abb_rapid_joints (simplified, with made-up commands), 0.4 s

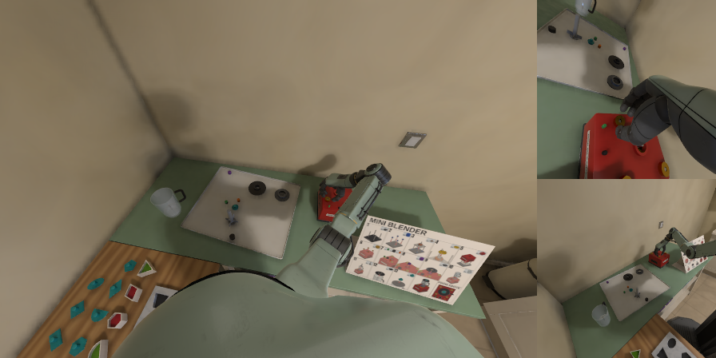R joints 70 43 59 38 -100 -83, 405 -548 166, 0 0 -100, 94 35 0, 31, tips 20 31 148, 31 81 149, 8 82 150, -14 48 79. Torso joints 767. Base. Head -29 49. Camera 98 -37 894, 57 -31 -76, -48 -88 0
MoveAbsJ [70.4,43.2,58.8,37.6,-100.2,-83.3], v10, fine, tool0;
g_MoveTo 31.2;
Set_thumb [19.7,30.8,148.4];
Set_index [31.1,80.8,149.5];
Set_middle [7.7,81.5,149.9];
Set_ring [-13.6,48.2,79.4];
Set_torso [766.6];
Set_base [0.0,0.0,0.0];
Set_head [-28.6,49.3];

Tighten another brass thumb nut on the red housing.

MoveAbsJ [70.6,42.3,56.8,37.7,-97.8,-85.4], v60, fine, tool0;
g_MoveTo 31.1;
Set_thumb [19.8,30.8,148.4];
Set_middle [7.7,81.6,149.8];
Set_ring [-13.7,49.0,78.6];
